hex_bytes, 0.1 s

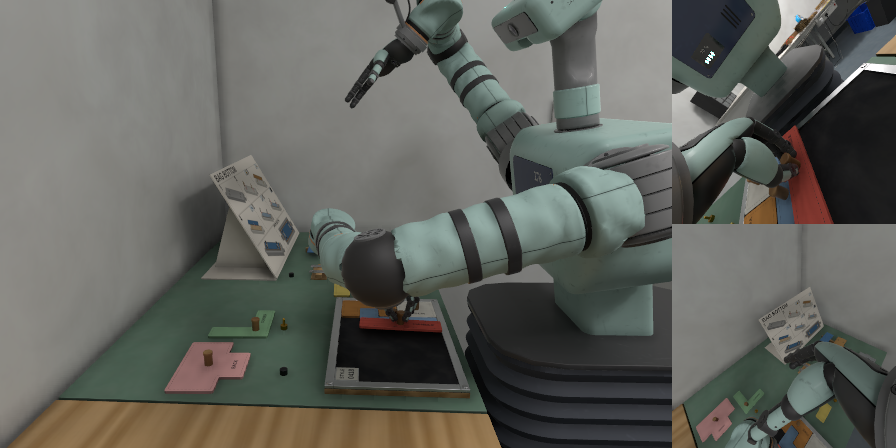R 46 -18 912, -55 70 -47, -33 33 88, 81, tips 13 -10 103, 18 89 104, 3 90 105. L 116 386 805, 17 99 1, -98 17 -6, 6, tips 12 -30 104, 20 -48 105, 5 -51 104. Base. Camera 433, 0 25 97, 100 0 0

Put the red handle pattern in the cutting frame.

8008008008008008000008008008008008008008008008008058108288077E97BCFFF800800800800800800800800800800800800
